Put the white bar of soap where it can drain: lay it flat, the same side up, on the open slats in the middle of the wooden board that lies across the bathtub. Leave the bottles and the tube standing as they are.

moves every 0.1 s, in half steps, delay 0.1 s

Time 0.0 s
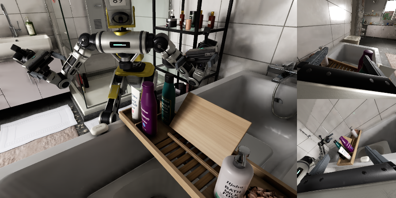C530 R401557417589511455455542421110e360604491 L538551394448510415418521553110e570602485

hold
R500496500 L500496500
R500484500e500484500 L500484500e500484500
R500470500e501468502 L500470500e498470501
R500458500e500458500 L500458500e500458500
R500450500e496454495 L500450500e505452496
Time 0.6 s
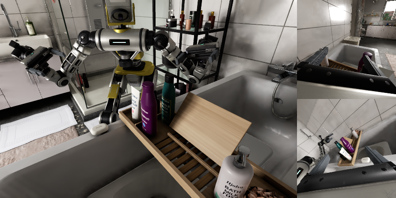C530 R401552417589511455455542421110e359600491 L538546394448510415418521553110e570598485

R500450500e496454495 L500450500e505454496
R500458500e499458498 L500456500e502458499
R500462500e501460502 L500462500e498460501
R500460500e500458500 L500460500e498460501
R500458500e500458500 L500458500e500458500
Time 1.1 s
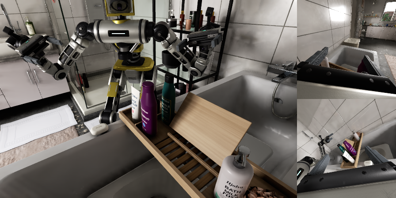C530 R402539417589511455455542421110e359586491 L538532394448510415418521553110e570584485

R500458500e500458500 L500458500e500458500
R500458500e500458500 L500458500e500458500
R500460500e501460502 L500460500e498460501
R500470500e504464505 L500468500e494466505
R500484500e505478506 L500484500e492480506
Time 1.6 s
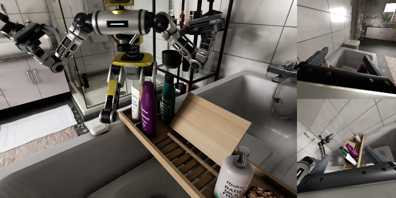C530 R402528417589511455455542421110e359576491 L538522394448510415418521553110e571574485

hold
hold
hold
hold
hold
L480506497
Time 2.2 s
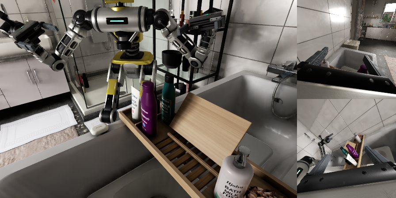C530 R402527417589511455455542421110e360574491 L538521394448510415418521553110e570572485

L456516494503500498500
L431528490508502494500
L413536492511504492500
L402542494516504488500
L399546497521506488500
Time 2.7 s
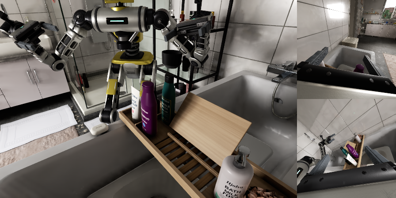C530 R402527417589511455455542421110e360574491 L521528392447518417420521556110e572569482

L397550498522506486500
L398552502524506485500
L402554504524506482500e489474414
L405558505526506481500e464494405
L406560506527508483500e440508407
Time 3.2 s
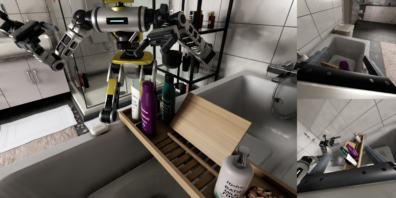C530 R402527417588511455455542421110e360574491 L493542393447543427426520565110e570562462

L407564508527508483500
L410570508527508483500
L414574508527508483500
L419578507527508483500
L424582508527508483500
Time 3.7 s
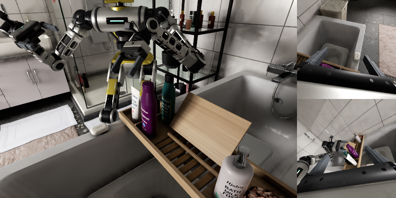C530 R402527417589511455455542421110e360573491 L469561396452568444434515574110e548567444

L430588506529508482500
L436592504528508480500
L444596504528508480500
L451598501527506483500
L461600494525506484500
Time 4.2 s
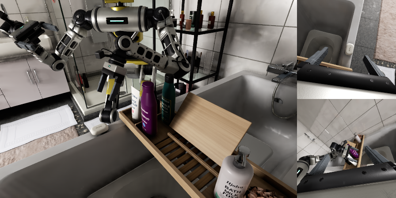C530 R402527417589511455455542421110e360573491 L452584397463586465441507581110e533569439

L467594489521506488500e452512498
L479570488513504493500e464512501
L487546489505502496500
L494524492502500499500
L496512495
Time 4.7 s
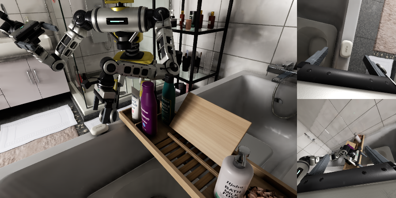C530 R402527417589511455455542421110e359574491 L444606395472594481445500584110e522572439

hold
hold
hold
L500500500e507488493
Le520468476
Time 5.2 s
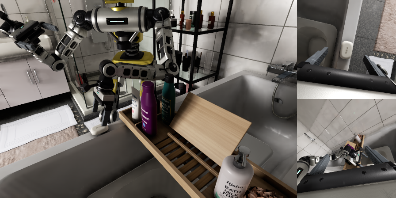C530 R402527417589511455455542421110e359574491 L444607395471594481445500584110e521572439

Le527454466
Le527448463
Le521446465
L500498500e518444467
Le512440469
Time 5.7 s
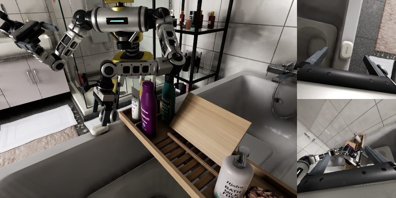C530 R402527417589511455455542421110e360574491 L444607394472594481445500583110e527560430

Le509440471
L500500500e503438473
Le500438476
Le498440480
Le492440481
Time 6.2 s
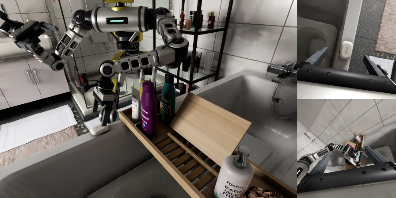C530 R402527417589511455455542421110e360574491 L444607394471594481445500583110e528540422

Le484432482
Le482434486
Le480444490
Le486464495
hold
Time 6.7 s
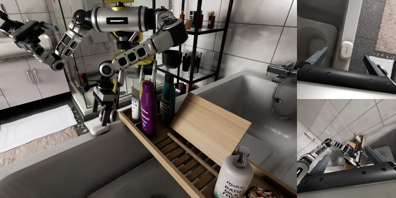C530 R402527417589511455455542421110e360573491 L444607394471594481445500583110e525527419

hold
hold
hold
L497518500
L493540497
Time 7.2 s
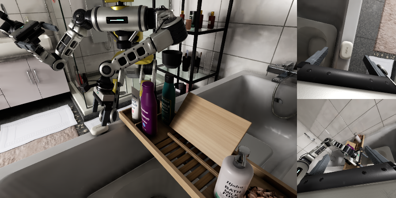C530 R402527417589511455455542421110e360573492 L444607394471594481445500583110e524525418

L490556497
L489560495500498500500
L491552494
L495536496
L497516500
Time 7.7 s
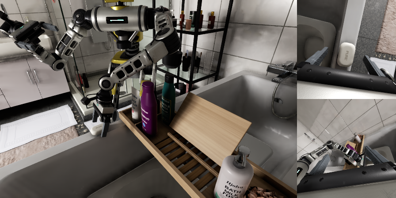C530 R402527417589511455455542421110e360573492 L441622393472594481444500583110e518535420

L500504500
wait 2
L500500500500500500460
L500500500500500500460
L500500500500500500460
L500500500500500500460
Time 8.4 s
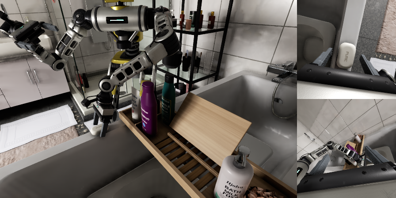C530 R402527417589511455455542421110e360573492 L441623393471594481444500583071e518536420

L500500500500500500460
L500500500500500500490
L500490497500498500490
L503470493500496500490e503474493
L510446483500490500500e511462492
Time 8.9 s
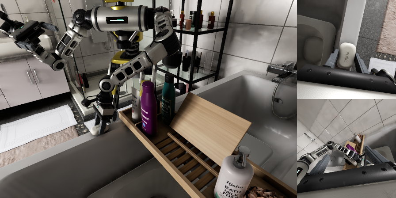C530 R402527417589511455455542421110e360573492 L441621393472594481444500583048e518533419

L519428469502480499500
L529422452500470500500
L537428439500466500500
L545438433500464500500
L553446430500462500500
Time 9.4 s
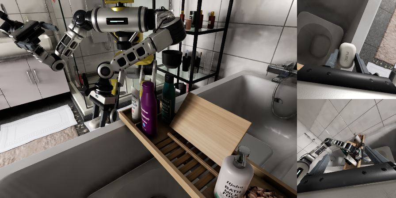C530 R402527417589511455455542421110e359574491 L447604383476594476428500569048e523524418

L558454431500462500500
L561460431499464498500
L564468434499464498500
L567476436500464500500
L571482444500464500500
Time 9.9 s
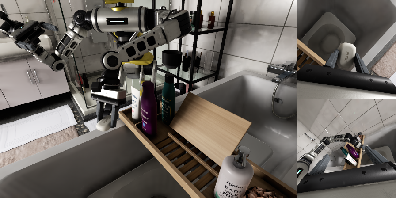C530 R401527417589511455455542421110e359574491 L465591362488594468407500537048e529519419

L572488450500462500500e508492501
L574494456499462498500
L576500462499464498500
L577506469500464500500
L574510476500462500500
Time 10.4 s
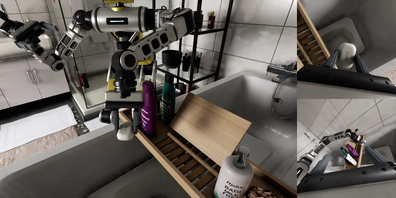C530 R402527417589511455455542421110e360574491 L483589350498594466400500506048e531518419

L575514485499462498500
L577518491499464498500
L578524495500464500500
L577528501500464500500
L577530508500464500500
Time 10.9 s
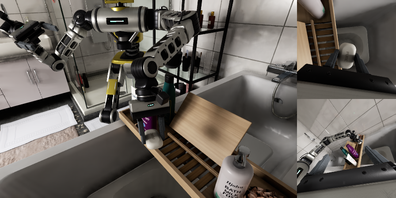C530 R402527417589511455455542421110e360574491 L504594345510594468404500471048e536521421

L579536517500464500500
L569534517500472500500
L551526512500484500500
L531518509500492500500
L515510507499496498500
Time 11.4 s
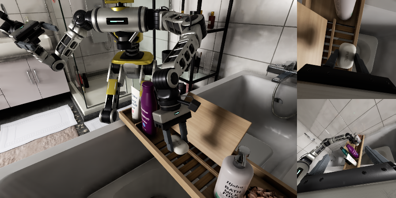C530 R401527417589511455455542421110e359574491 L524603348519594472416500445048e545525424

L504502502
hold
hold
hold
hold
L501514502501500502500
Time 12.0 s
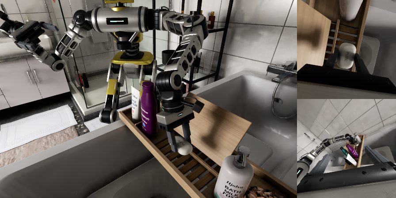C530 R402527417589511455455542421110e359574491 L525604349520594471417500444048e545525424

L505532504
L506548505
L505554504e484522495
L501548502e482520496
L500532500
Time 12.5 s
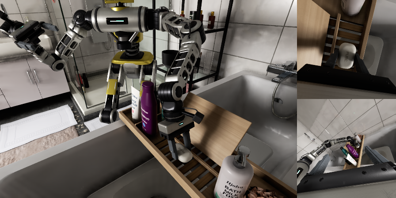C530 R401527417589511455455542421110e360573491 L526615350519594472417500444048e542530423

L500522503
L500516500
L500510500
hold
hold
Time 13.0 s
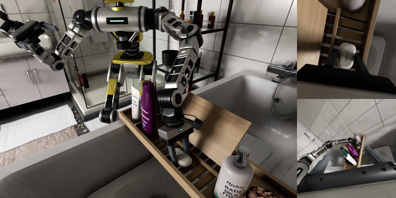C530 R401527417589511455455542421110e360573491 L526619350519594472417500444048e541533423

hold
L501502502501500502511
hold
hold
hold
L499490498
